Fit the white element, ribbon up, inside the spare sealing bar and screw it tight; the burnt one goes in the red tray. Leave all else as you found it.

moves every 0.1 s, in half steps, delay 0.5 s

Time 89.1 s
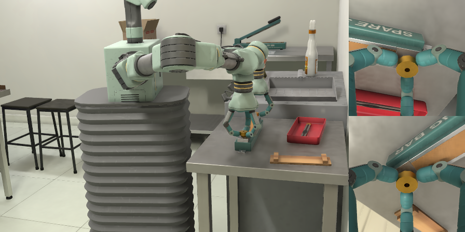C515 R552608582500600500600500500024t500480633i518511632m483510632e501532537 L572608639500600500467500595024t500520633i517490633m482490633e561560708

R497496503500646500500t500512493i485492489m514492489 L499496504500642500500t500489494i486508489m514508490
R499496504500646500500e506514500 L499496504499642499500
R500496503500646500500m513492490 L500496503500644500500
R500496503499646499500t500510494 L499496501500644500500
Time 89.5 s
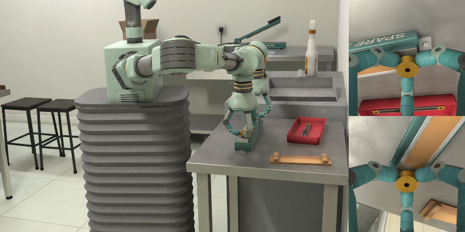C515 R552608582500600501586500449022t500480632i517509632m484509632e501535536 L572608639500600500520500598022t500520632i516491632m484491632e561556709

R500494503499646499500 L499494501500644500500
R499496501499646499500 L499496501499644501500e497478497
R499494501500648500500 L499496501499644501500
R500496503500648500500e507514502 L499496501499644501500
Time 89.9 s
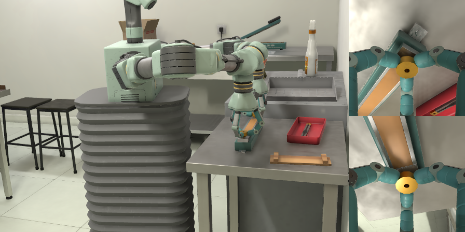C515 R552608582500600501524501403020t500482632i516509631m485509631e501537536 L572608639500600500583500556020t500519632i516491632m484491631e561550709

R500494503500648500500 L499494501500644500500
R500494503500646500500 L499494501500644500500
R499496501500646500500 L499496501500644500500
R499494501500646500500 L499494501500644500500
